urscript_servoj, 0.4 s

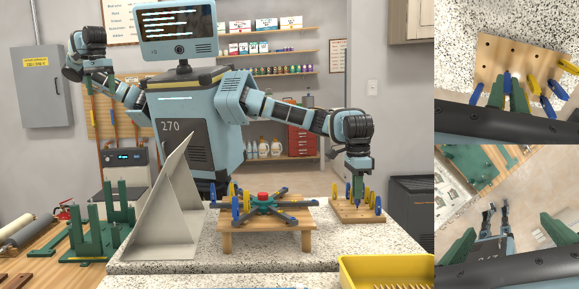R joints 143 43 -90 109 -51 106 -108, 326 -190 1317, 0 0 -100, 0 -100 0, 110. L joints -34 62 58 87 70 -97 -91, 198 721 965, 1 0 -100, -90 -43 -1, 11. Torso joints 503. Base. Camera 1292 885 1336, -85 -50 -18, -50 86 -6
servoj([2.4944, 0.7534, -1.5668, 1.9028, -0.8850, 1.8534, -1.8924]) # right
rq_move(0) # right
servoj([-0.5932, 1.0902, 1.0099, 1.5138, 1.2244, -1.7002, -1.5843]) # left
rq_move(228) # left
set_torso([0.503])
set_base([0.000, 0.000, 0.0000])

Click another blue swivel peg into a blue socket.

servoj([-0.6876, 1.1615, 1.1914, 1.6746, 1.3322, -1.8570, -1.5769]) # left
rq_move(254) # left
set_base([0.000, 0.000, 0.0001])
